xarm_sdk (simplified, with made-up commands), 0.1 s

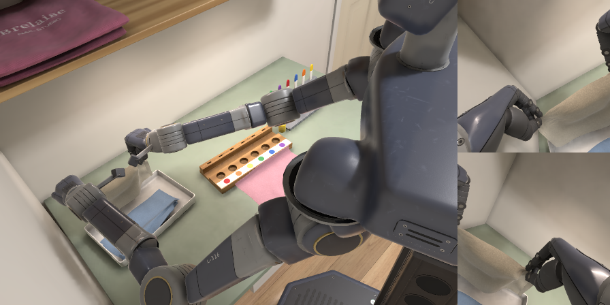R 707 48 153, 34 1 -94, 93 -17 34, 0, tips 15 32 125, 23 45 124, 6 44 124, -10 43 56, -22 42 51. L 741 241 153, 32 -13 -94, -92 17 -34, 0, tips 17 -35 123, 24 -46 124, 5 -40 122, -10 -43 56, -22 -42 51. Base. Camera 25 518 895, 41 -58 -70, -86 -51 -8
right.set_servo_cartesian([707.2, 48.2, 153.4, 160.2, -3.8, 81.2])
right.set_gripper_position(0)
right.move_thumb(14.8, 31.5, 124.9)
right.move_index(22.9, 44.9, 123.8)
right.move_middle(5.9, 44.4, 123.5)
right.move_ring(-10.0, 43.3, 55.6)
right.move_little(-21.8, 41.6, 50.7)
left.set_servo_cartesian([740.9, 241.1, 152.9, -159.9, -3.6, -101.4])
left.set_gripper_position(0)
left.move_thumb(17.1, -35.2, 122.9)
left.move_index(24.2, -46.3, 124.4)
left.move_middle(5.4, -40.2, 121.6)
left.move_ring(-10.0, -43.2, 55.7)
left.move_little(-21.8, -41.7, 50.9)
base.move(0.0, 0.0, 0.0)

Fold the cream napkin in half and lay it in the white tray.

right.set_servo_cartesian([707.1, 48.1, 153.4, 160.2, -3.8, 81.2])
right.move_thumb(19.3, 68.5, 107.2)
right.move_index(17.6, 31.5, 117.1)
right.move_middle(4.0, 31.2, 114.7)
right.move_ring(-10.3, 42.8, 55.8)
right.move_little(-21.3, 41.4, 50.9)
left.set_servo_cartesian([740.9, 241.0, 152.9, -159.9, -3.7, -101.4])
left.move_thumb(18.9, -65.3, 108.7)
left.move_index(18.0, -31.0, 115.9)
left.move_middle(3.7, -31.0, 115.2)
left.move_ring(-10.0, -42.8, 55.7)
left.move_little(-21.1, -40.8, 51.6)
base.move(0.0, -0.2, 0.0)
